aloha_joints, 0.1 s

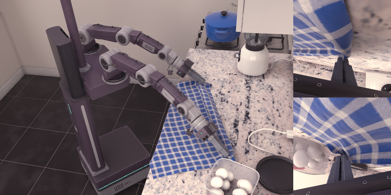R joints 77 78 34 -5 8 -27, 228 -931 34, 18 -85 -49, 77 44 -46, 2. L joints -57 76 36 0 9 0, 469 -448 29, 46 -72 -52, 84 54 0, 2. Torso joints 642. Camera -449 -1647 1139, 33 71 -62, 87 -49 -10
[-0.997, 1.335, 0.636, -0.003, 0.148, 0.002, 0.02, 1.345, 1.358, 0.590, -0.081, 0.135, -0.475, 0.02, 0.642]

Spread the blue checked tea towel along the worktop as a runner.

[-0.995, 1.339, 0.634, 0.005, 0.150, -0.011, 0.00, 1.346, 1.368, 0.575, -0.127, 0.141, -0.428, 0.02, 0.642]
